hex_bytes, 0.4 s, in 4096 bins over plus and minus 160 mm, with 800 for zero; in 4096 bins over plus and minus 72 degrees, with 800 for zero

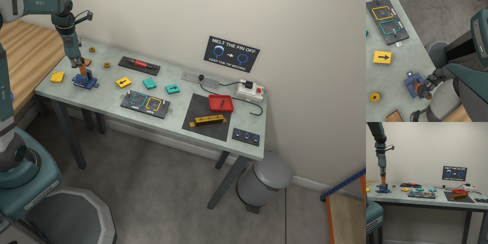R -330 704 840, -4 80 60, 6 60 -80, 62, tips 15 7 124, 23 87 125, 5 81 125. Base. Camera 860, 11 79 60, 99 -14 0

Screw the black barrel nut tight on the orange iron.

8048058027F381681E52280080080080B7F080280E841802800800800
